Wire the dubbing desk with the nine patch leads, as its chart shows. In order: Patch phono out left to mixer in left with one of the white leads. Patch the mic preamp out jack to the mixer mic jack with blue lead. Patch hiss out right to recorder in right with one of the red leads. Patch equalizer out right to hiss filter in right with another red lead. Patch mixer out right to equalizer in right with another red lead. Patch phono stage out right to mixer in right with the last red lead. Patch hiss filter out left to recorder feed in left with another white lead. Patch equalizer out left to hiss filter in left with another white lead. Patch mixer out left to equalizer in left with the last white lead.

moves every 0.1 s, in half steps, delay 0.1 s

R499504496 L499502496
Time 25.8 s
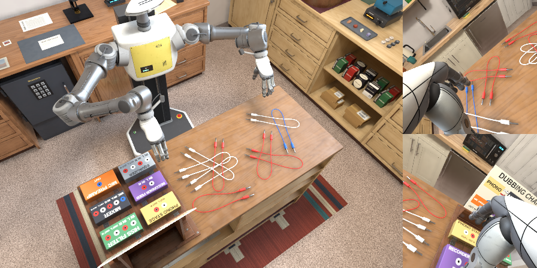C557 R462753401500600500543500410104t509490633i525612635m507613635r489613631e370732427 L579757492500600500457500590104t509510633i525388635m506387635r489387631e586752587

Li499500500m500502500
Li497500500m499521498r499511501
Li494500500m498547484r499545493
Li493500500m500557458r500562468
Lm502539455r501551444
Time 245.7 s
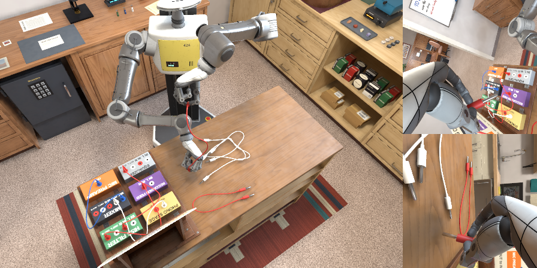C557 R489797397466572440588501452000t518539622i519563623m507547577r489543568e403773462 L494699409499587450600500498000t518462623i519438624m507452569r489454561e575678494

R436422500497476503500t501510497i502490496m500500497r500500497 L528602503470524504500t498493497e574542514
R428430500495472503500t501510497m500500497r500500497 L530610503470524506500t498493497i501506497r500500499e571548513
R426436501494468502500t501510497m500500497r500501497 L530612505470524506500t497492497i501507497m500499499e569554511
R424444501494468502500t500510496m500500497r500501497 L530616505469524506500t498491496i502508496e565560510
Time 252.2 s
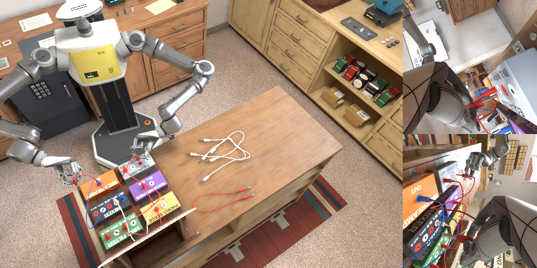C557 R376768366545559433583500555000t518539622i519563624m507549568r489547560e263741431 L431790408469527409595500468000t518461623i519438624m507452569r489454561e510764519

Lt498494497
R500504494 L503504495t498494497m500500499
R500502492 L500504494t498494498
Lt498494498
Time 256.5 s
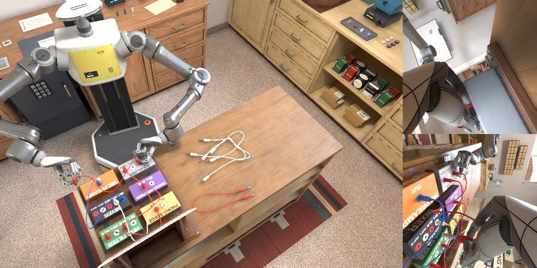C557 R376769365545559433583500555000t518539622i519563624m507549568r489547560e263742430 L431804409467520408594505467000t518461623i519438624m507452568r489454560e505783523

R501500496500498500500 L501492496t500501500i500499500
R502500493500496500500 L501492496t500501500i500499500
R511502481500494500500 L505484503t499505500i499495500m500500501r500500501
R524502465501488502500 L512468513t499509499i499491499m500501506r500502505
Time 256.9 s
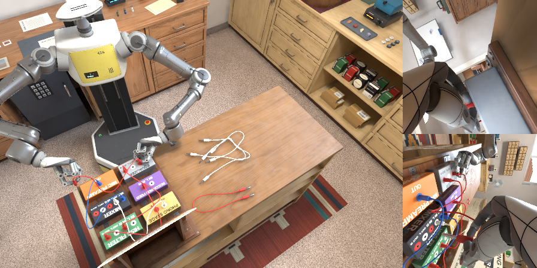C557 R376768365546559434582500557000t518539622i519563624m507549568r489547560e265742429 L431802409467519407595505468003t517463623i519436624m507452568r489454560e506781524

R538502447501482502500 L522448523t499507500i499494500r500501506e531448533
R550508429500474500500 L534434528499500498500t500503500i500498500m500500507r500501506e536438542
R553526424500472500500 L545428530m500500506r500501506e535434549
R547550432500470500500 L553428528501502498500m500500505e531436550
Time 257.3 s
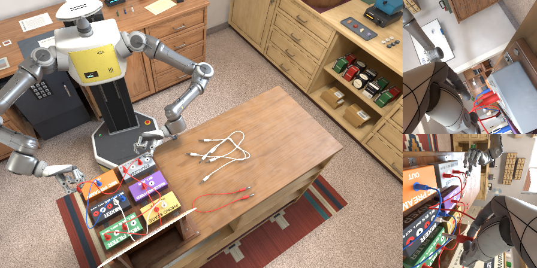C557 R385769354556559441573500569000t518539622i519563624m507549568r489547560e284748422 L437790414468519407595503468013t516470622i518429623m507453576r489455567e511771530

R534572448498476501500 L554432523503506497500r500501503e526442543
R520590466498484501500 L549444520505506497500e520452538
R507588480 L539460515505506497500m500500501e511472528
R499570488501500502500 L527474509507506496500e508482523
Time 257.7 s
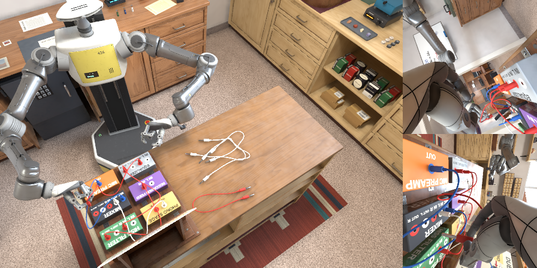C557 R392784346565558451561500579000t518539622i519563624m507549568r489547560e300756419 L447777419466522409594502466013t516470622i518429623m507453579r489457571e515763536

R498542492 L518484506505506495500e506484517
R498524494 L511490503505504495500e505484513
L508494500e505484513
Rt501511496
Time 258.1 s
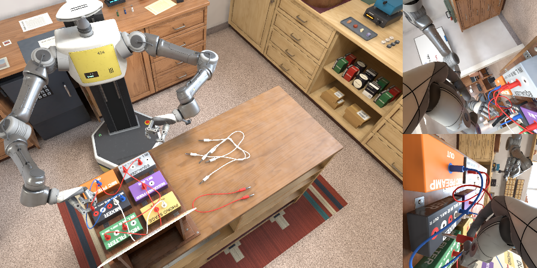C557 R391791346564559451561500579000t518539622i519563624m507549568r489547560e301758419 L450773421464527411593500462013t516470622i518429623m507453580r489457571e515761536

hold
hold
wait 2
L499502498
R498504494 L498502499
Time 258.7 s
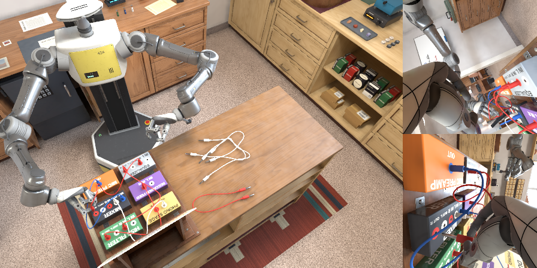C557 R391791346564559451561500579000t518539622i519563624m507549568r489547560e301758419 L451773421464527411593500462013t516470622i518429623m507453580r489457571e516761536

hold
hold
hold
R498508494500500492500
R496512493498500484500
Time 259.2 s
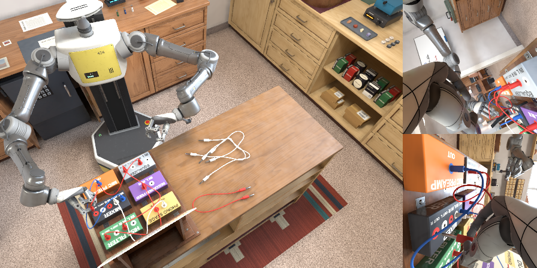C557 R391791346564559451561500579000t518539622i519563624m507549568r489547560e300759419 L450773422464527411593500462013t516470622i518429623m507453580r489457571e516761536

R494516491497500480500
R494516493499500482500
R496516493499500488500
R500516494
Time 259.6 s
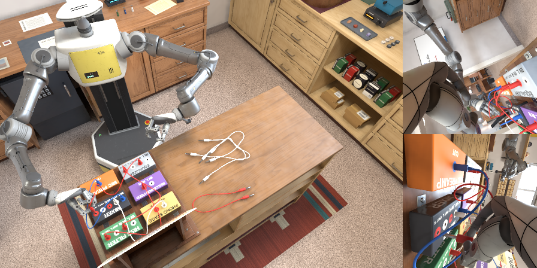C557 R390793345571550450561493579000t518539622i519563624m507549568r489547560e298765421 L450773421464527411593500462013t516470622i518429623m507453580r489457571e516761536

R503516495
R501518496
R498520494
R500520494
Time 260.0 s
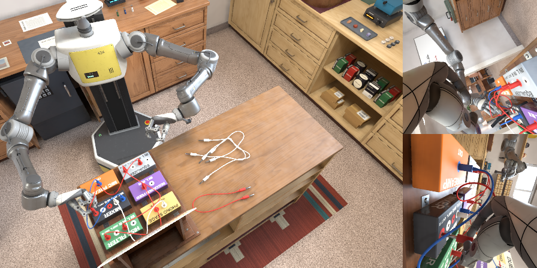C557 R390795345571549450561493579000t518539622i519563624m507549568r489547560e299767421 L450773422464527411593500462013t516470622i518429623m507453580r489457571e516761536

hold
R500506494
hold
hold
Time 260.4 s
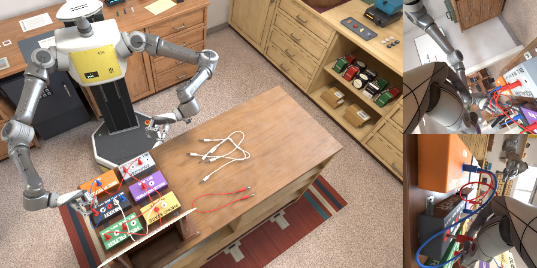C557 R391797345571549450561493579000t518539622i519563624m507549568r489547560e299767421 L450773422464527411593500462013t516470622i518429623m507453580r489457571e516761536

hold
R500506494
R500510494t502519492i503481490m500500501r500499501
R500516494t504531484i506472480m500500502
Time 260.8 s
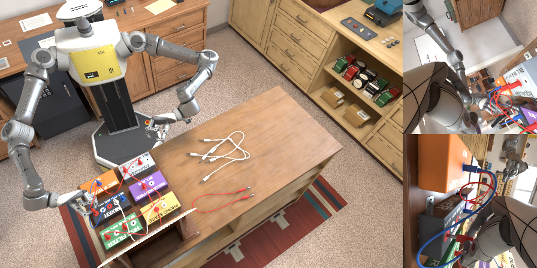C557 R391797345571549450561493579000t518539622i519563624m507549568r489547560e299767421 L450773422464527411593500462013t516470622i518429623m507453580r489457571e516761536

R500524494t505535479i507468475m500500501
R500530494t505536479m500500499
R500532494t505536479r500501499e484506502
R501532496t505536479
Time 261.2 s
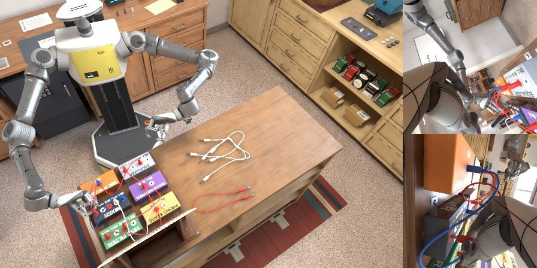C557 R390799345571548449561493579000t518540622i519562623m507549568r489546561e300768422 L450773422464527411593500462013t516470622i518429623m507453580r489457571e515761536

R501538496t505536479
R500544494t505536479
R500542492t505536479
R500532494t505536479
